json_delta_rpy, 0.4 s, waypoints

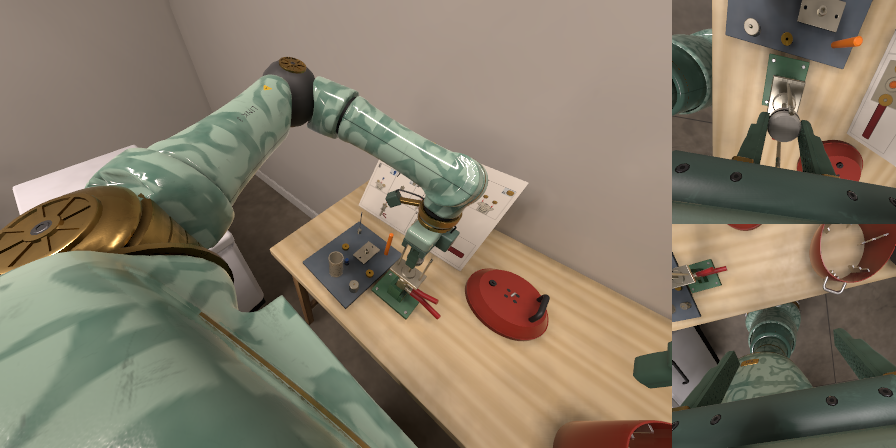R 306 -149 430, 0 0 -100, 0 -100 0, 110. L 441 126 202, 0 1 -100, 100 -1 0, 34. Base. Camera 118 56 623, 47 47 -75, 71 -70 0

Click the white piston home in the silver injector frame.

{"right": {"position": {"x": 0.0, "y": 0.1, "z": 0.0}}, "left": {"position": {"x": 0.5, "y": 0.7, "z": -8.2}, "rotation": {"roll": 0.0, "pitch": 0.0, "yaw": 0.5}, "grip": 0.15}, "base": {"forward": 0.1, "left": 0.0, "turn_left": 0.0}}
